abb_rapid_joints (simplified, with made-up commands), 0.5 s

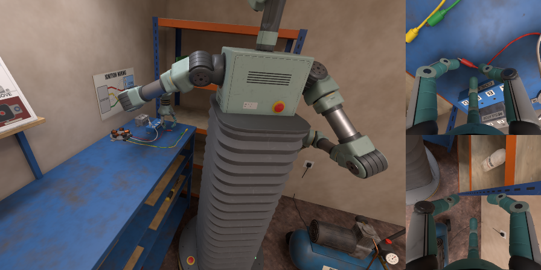R joints -51 22 20 131 -148 58 -158, 200 -316 838, 55 25 -80, 64 -74 21, 59, tips 0 -38 146, 32 19 147, -32 19 147. L joints 30 57 -42 104 97 -109 44, 415 376 889, 0 -2 -100, -91 42 -1, 35, tips 0 19 146, 33 -19 146, -17 -9 147. Torso joints 491. Base. Camera -654 284 1427, 87 -12 -48, -9 -99 9
T_ROB_R: MoveAbsJ [-51.4,22.1,19.7,130.8,-147.8,58.4,-157.5], v10, fine, tool0;
T_ROB_R: g_MoveTo 59.1;
T_ROB_R: Set_thumb [0.0,-37.6,146.3];
T_ROB_R: Set_index [32.4,18.8,146.6];
T_ROB_R: Set_middle [-32.3,19.0,146.8];
T_ROB_L: MoveAbsJ [29.7,56.8,-41.5,103.8,96.6,-109.0,43.9], v10, fine, tool0;
T_ROB_L: g_MoveTo 34.7;
T_ROB_L: Set_thumb [0.0,19.0,146.5];
T_ROB_L: Set_index [32.6,-19.1,146.0];
T_ROB_L: Set_middle [-16.9,-9.5,146.6];
Set_torso [491.3];
Set_base [0.0,0.0,0.0];

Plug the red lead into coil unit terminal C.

T_ROB_R: MoveAbsJ [-51.4,22.1,19.8,130.9,-147.8,58.4,-157.5], v10, fine, tool0;
T_ROB_R: g_MoveTo 59.7;
T_ROB_R: Set_thumb [0.0,-38.4,147.1];
T_ROB_R: Set_index [32.4,19.4,146.7];
T_ROB_R: Set_middle [-33.4,19.4,146.7];
T_ROB_L: MoveAbsJ [27.1,54.8,-40.0,101.7,93.3,-107.6,41.5], v40, fine, tool0;
T_ROB_L: g_MoveTo 34.9;
T_ROB_L: Set_thumb [0.0,19.5,146.2];
T_ROB_L: Set_index [32.8,-19.3,146.1];
T_ROB_L: Set_middle [-17.1,-9.7,146.3];
Set_base [-0.1,0.0,0.0];
